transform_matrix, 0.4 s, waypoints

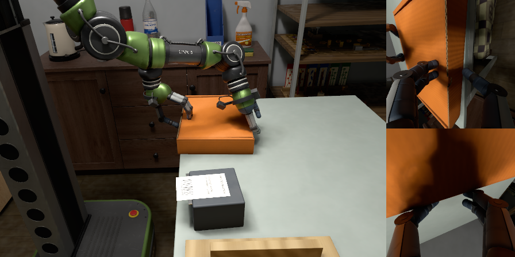R 662 -55 50, 41 28 -87, 1 95 31, 44, tips 0 -31 146, 12 30 147, -12 30 147. L 423 -11 45, 64 -12 -76, -75 14 -65, 44, tips 0 31 145, 12 -30 146, -12 -30 146. Base. Camera 488 -889 526, -3 86 -51, 100 1 -4
right matrix: -0.910 0.013 0.415 0.662 0.140 0.950 0.278 -0.055 -0.391 0.311 -0.867 0.050; gripper: 0.044; thumb: 0.000 -0.031 0.146; index: 0.012 0.030 0.147; middle: -0.012 0.030 0.147
left matrix: -0.181 -0.750 0.636 0.423 -0.983 0.138 -0.118 -0.011 0.001 -0.647 -0.762 0.045; gripper: 0.044; thumb: 0.000 0.031 0.145; index: 0.012 -0.030 0.146; middle: -0.012 -0.030 0.146
base: 0.000 0.000 0.000

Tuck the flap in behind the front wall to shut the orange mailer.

right matrix: -0.892 0.101 0.440 0.633 0.259 0.912 0.317 -0.088 -0.369 0.397 -0.840 0.095; gripper: 0.028; thumb: 0.000 -0.019 0.143; index: 0.012 0.022 0.145; middle: -0.012 0.021 0.145
left matrix: -0.322 -0.747 0.581 0.428 -0.945 0.292 -0.149 0.010 -0.058 -0.597 -0.800 0.094; gripper: 0.050; thumb: 0.000 0.035 0.145; index: 0.012 -0.034 0.146; middle: -0.012 -0.034 0.146
base: 0.000 0.000 -0.001
